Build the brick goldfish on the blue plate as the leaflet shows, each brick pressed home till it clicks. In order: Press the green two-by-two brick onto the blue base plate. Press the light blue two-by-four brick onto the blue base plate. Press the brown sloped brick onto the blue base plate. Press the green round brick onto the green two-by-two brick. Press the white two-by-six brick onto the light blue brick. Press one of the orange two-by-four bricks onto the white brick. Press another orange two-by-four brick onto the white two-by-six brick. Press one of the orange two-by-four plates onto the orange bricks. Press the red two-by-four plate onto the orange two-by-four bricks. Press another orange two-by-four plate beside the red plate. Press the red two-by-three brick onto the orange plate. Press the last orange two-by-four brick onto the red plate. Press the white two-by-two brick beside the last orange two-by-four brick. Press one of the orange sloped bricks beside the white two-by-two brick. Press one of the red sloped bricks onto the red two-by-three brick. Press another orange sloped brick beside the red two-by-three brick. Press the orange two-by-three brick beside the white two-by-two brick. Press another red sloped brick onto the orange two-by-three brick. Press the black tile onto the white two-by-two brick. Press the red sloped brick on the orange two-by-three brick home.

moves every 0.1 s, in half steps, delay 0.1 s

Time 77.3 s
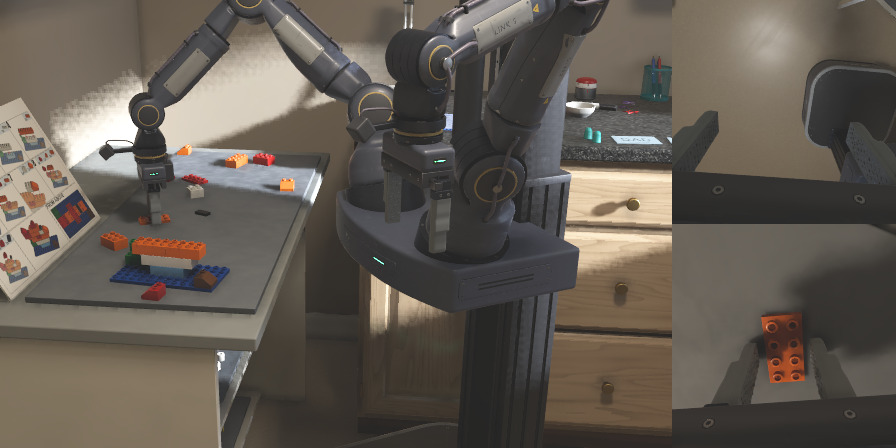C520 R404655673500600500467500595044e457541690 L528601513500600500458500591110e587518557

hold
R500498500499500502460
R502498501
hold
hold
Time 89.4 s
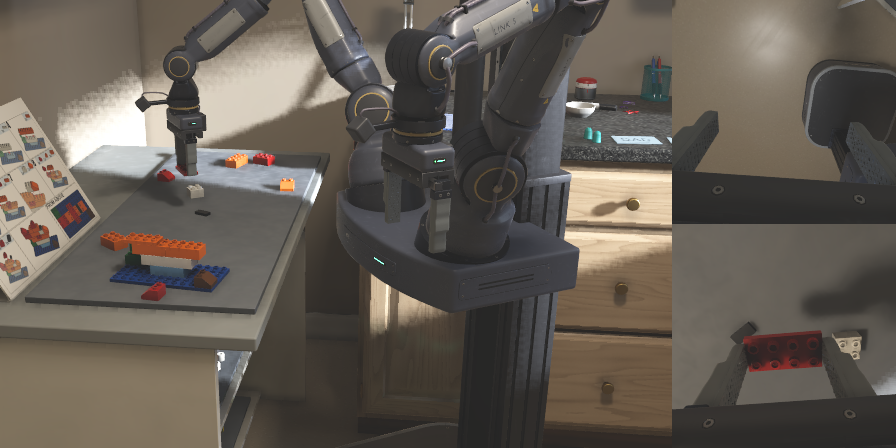C520 R419634688500600500459500591063e479525697 L528601513500600500458500591110e587518557

R516500356500530500500
R516500354498530499500
R516498356498530499500
R516498354500532500500
R516498356500530500500
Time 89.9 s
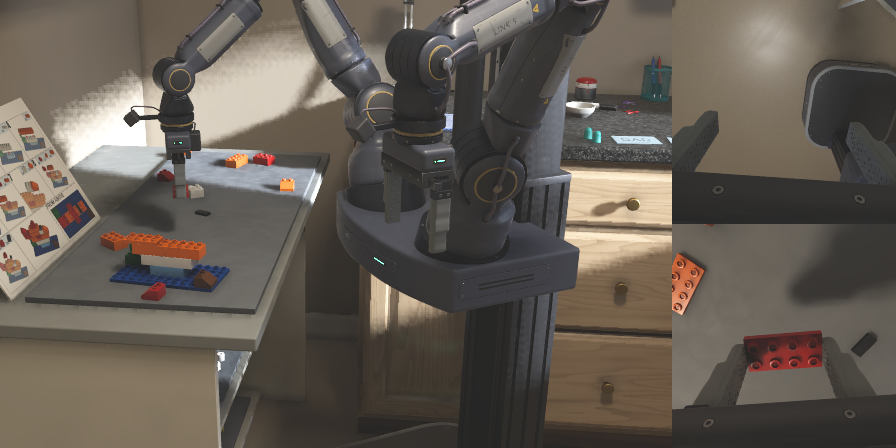C520 R423634650500600501485499599063e473525683 L528601513500600500458500591110e587518557

R516500356497530501500
R513498357497530501500e475516422
R515498358499530502500e479520417
R515498364500530500500
R514500387500524500500
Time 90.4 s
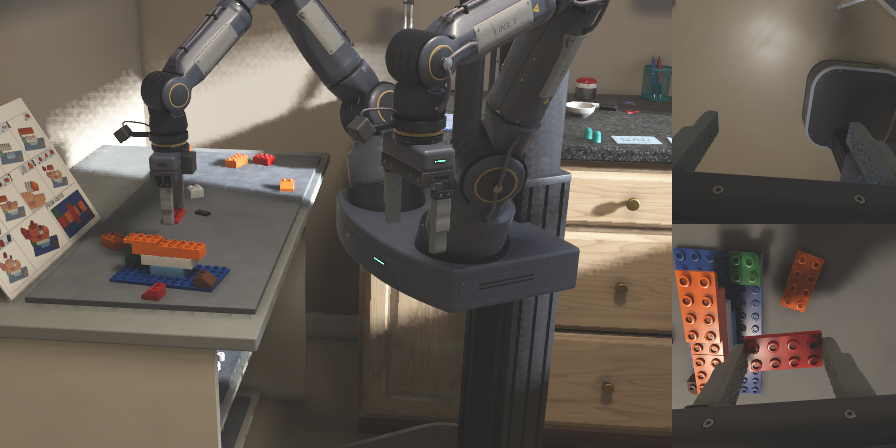C520 R427634613500600501512499599063e468529661 L528601513500600500458500591110e587518557

R510500411498520499500
R505506451
R503512478497504501500
R501510496
hold
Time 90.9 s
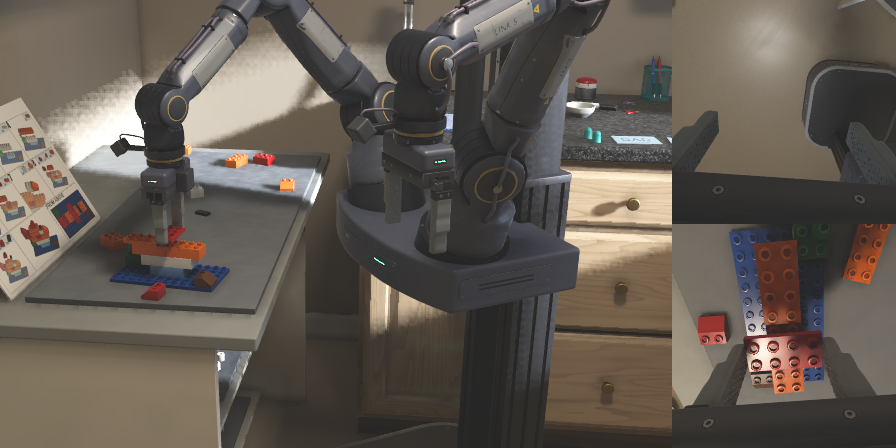C520 R428636600500600500521500598063e467533652 L528601513500600500458500591110e588518557

R501500503500500500500
hold
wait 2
R501498504
hold
hold
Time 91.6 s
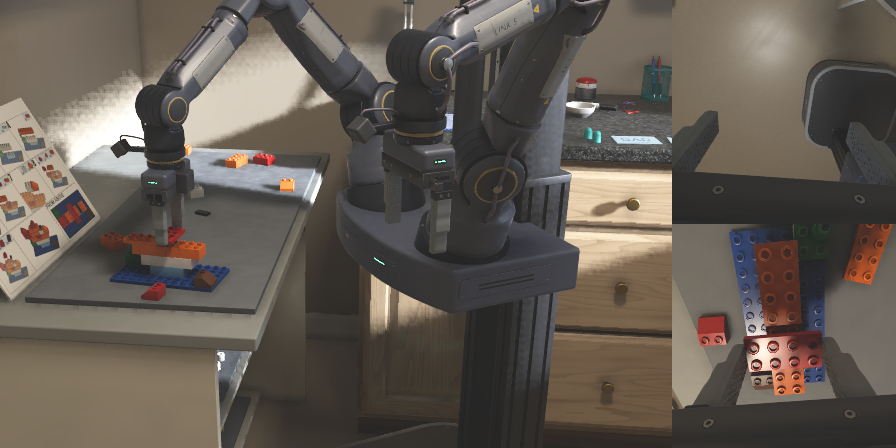C520 R428636600500600500521500598063e467533652 L528601513500600500458500591110e587518557

hold
R499502504
R496506505500502500500
R496506505
R497506501
R499508502
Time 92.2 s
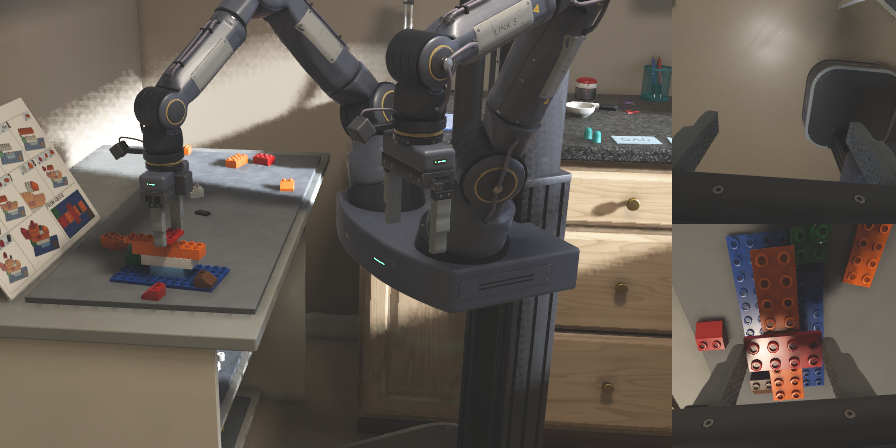C520 R427637601500600500522500598063e466533652 L528601513500600500458500591110e587518557

R501508503
R501506503
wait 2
R501506503
R503512503
R503516503
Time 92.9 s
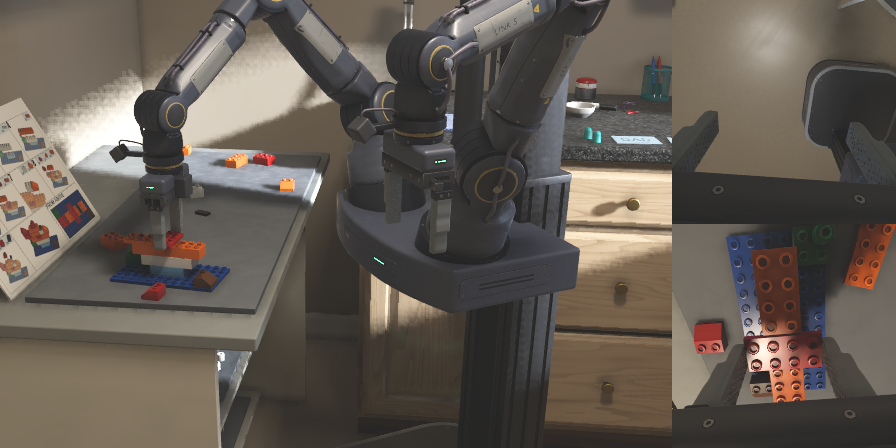C520 R427638601500600500522500598063e466534651 L528601513500600500458500591110e587518557

R503518503
hold
R503516503
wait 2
R503508503
R501500503500500500510
R501500503500500500509
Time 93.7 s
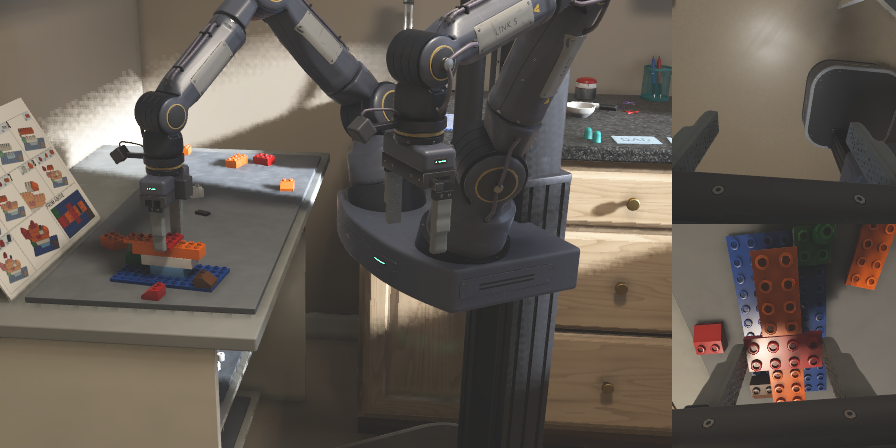C520 R427639601500600500522500598063e466534652 L528601513500600500458500591110e587518557

hold
hold
R502498501
hold
hold
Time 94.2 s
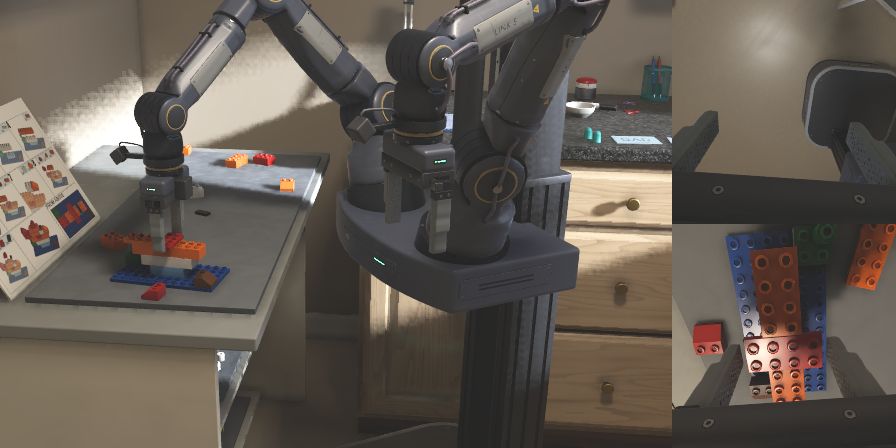C520 R427639601500600500522500598072e466534651 L528601513500600500458500591110e588518557

hold
R501486503
R501474504500500500471
R496466511500504500500
R490470524500508500500
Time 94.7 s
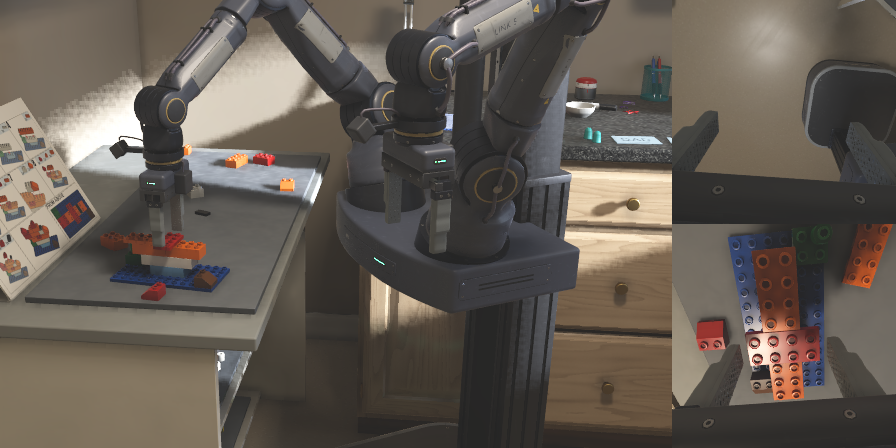C520 R427635601500600500523500597072e467532653 L528601513500600500458500591110e588518557

R479480550500514500500
R469494574500520500500
R460502590501526498500
R458512596501530498500
R466532577500524500500
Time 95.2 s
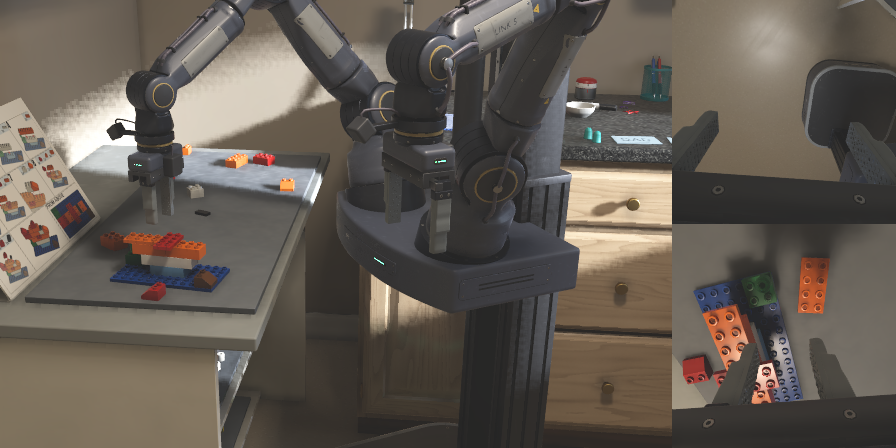C520 R418634619501600500540500591043e467530662 L528601513500600500458500591110e587518557

R477548558502516501500
R489548528502508501500
R496536511
R501520503
hold
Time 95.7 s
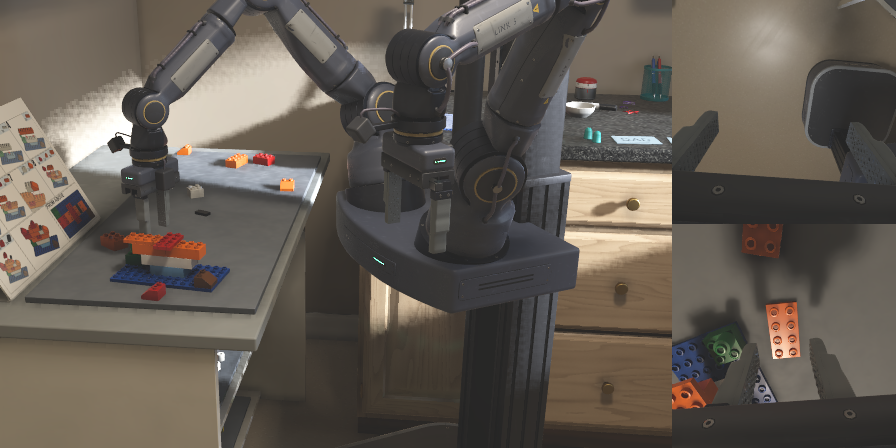C520 R415644627500600501548499588043e463534662 L528601513500600500458500591110e587518557

hold
hold
R502510501
R502524501497500501500
R504538501
R504542501
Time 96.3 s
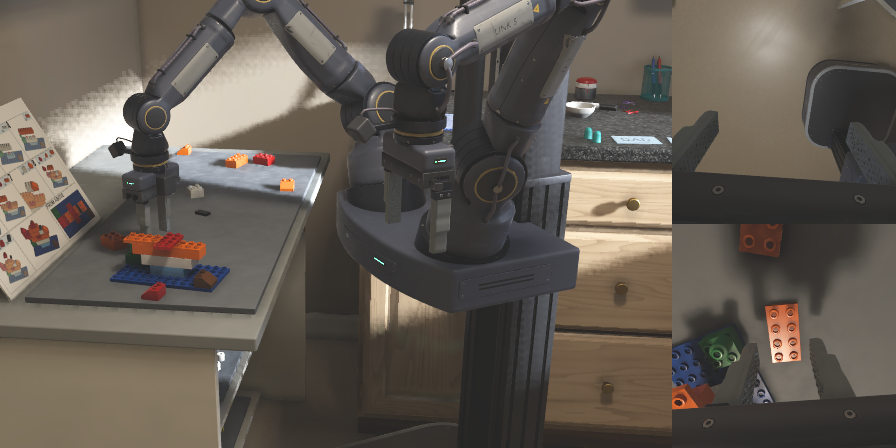C520 R415647627500600500548500588043e461536662 L528601513500600500458500591110e587518557

R501540503
R499528502500500500460
R501516503500500500460
R500506500499500502460
hold
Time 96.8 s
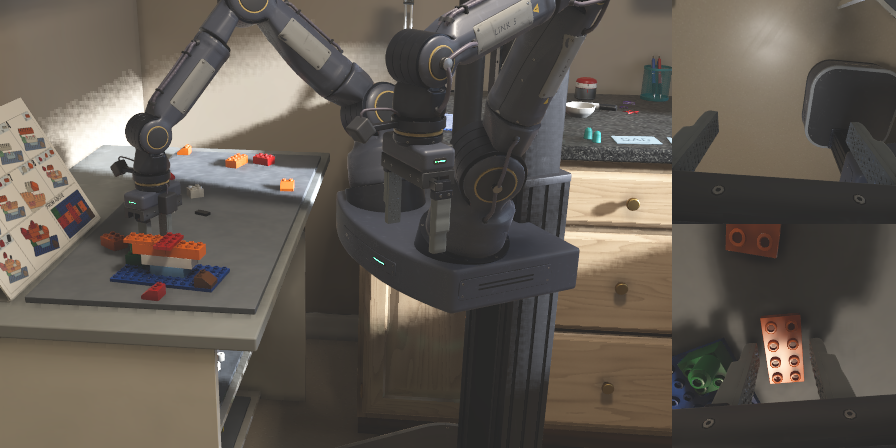C520 R415655627500600500548500588035e458539660 L528601513500600500458500591110e587518557

R502498501500500500469
hold
hold
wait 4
R502482501
R503462499500498500500
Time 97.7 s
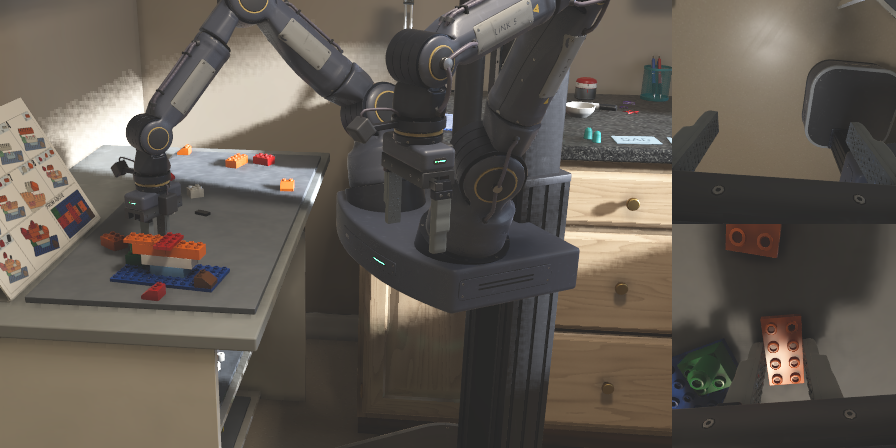C520 R415655627500600500548500588031e459538660 L528601513500600500458500591110e587518557

R512432489500496500500e527470519
R525412475500492500500
R547408446500484500500
R568422419501478498500
R582452403501472498500
